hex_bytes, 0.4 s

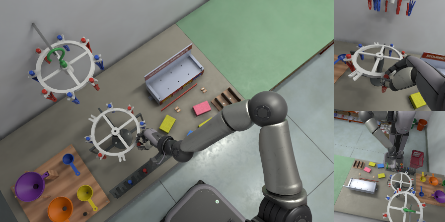R -101 931 152, -60 76 -25, -39 0 92, 3, tips 13 29 104, 13 52 105, 6 37 57, -8 35 51. Base. Camera 1092, 0 96 29, 100 0 0

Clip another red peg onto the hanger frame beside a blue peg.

800800800800800800FFF800800800800800800800800800800800800800800800
